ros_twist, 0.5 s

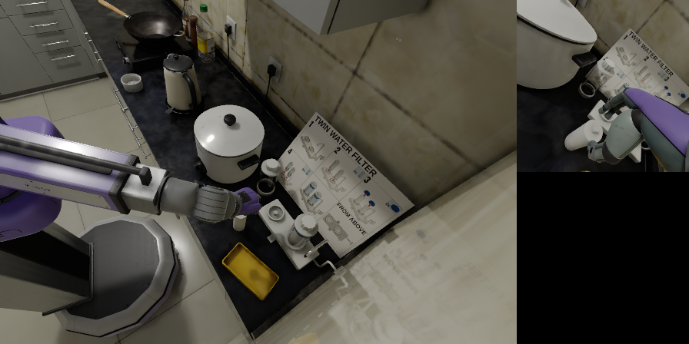R 608 -196 139, 0 1 -100, 94 35 0, 51, tips 15 15 122, 24 81 123, 6 81 122, -9 32 78, -18 32 70. Base. Camera 474 -479 812, 28 49 -83, 93 -35 12

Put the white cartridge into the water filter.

twist: {linear: {x: 0.000, y: -0.001, z: -0.047}, angular: {x: 0.00, y: 0.00, z: 0.00}}
gripper: {position: 0.053}
thumb: {thumb_x: 0.000, thumb_y: 0.003, thumb_z: -0.002}
index: {index_x: 0.000, index_y: -0.002, index_z: 0.000}
middle: {middle_x: 0.000, middle_y: 0.001, middle_z: 0.000}
ring: {ring_x: 0.000, ring_y: 0.000, ring_z: 0.000}
little: {little_x: 0.000, little_y: 0.000, little_z: 0.000}
cmd_vel: {linear: {x: 0.000, y: 0.000}, angular: {z: 0.000}}
